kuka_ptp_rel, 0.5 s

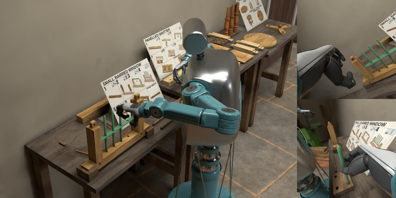R joints -31 34 52 122 113 -97 -12, 213 -336 177, -35 67 -65, 89 46 0, 10, tips 15 35 125, 24 59 126, 6 60 125. L joints 81 129 -65 139 -68 27 172, 362 402 352, 41 -11 -91, -87 23 -42, 28, tips 16 -17 107, 16 -77 107, 6 -44 74. Torso joints 271. Base. Camera -87 1843 1387, 20 -83 -52, -97 -23 0

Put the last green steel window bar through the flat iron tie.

R: GRIP(0.0)
R: SET_thumb({thumb_x 1.0, thumb_y 11.5, thumb_z -4.9})
R: SET_index({index_x -1.8, index_y -5.3, index_z -2.6})
R: SET_middle({middle_x -0.9, middle_y -4.1, middle_z -2.5})
